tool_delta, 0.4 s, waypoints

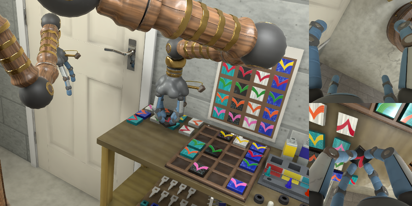R 111 587 1077, 0 100 0, -84 0 -55, 31, tips 0 -25 178, 26 0 179, 0 25 178, -28 0 179. L -407 607 1335, 0 100 0, 79 0 -62, 195, tips 0 110 179, 110 0 179, 0 -110 179, -110 0 179. Base. Camera 1461, 4 44 90, 100 -10 0

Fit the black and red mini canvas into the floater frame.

R579438500500501560485t500509496i484500492m500485492r517500491 L500500500500500500500 B500500500
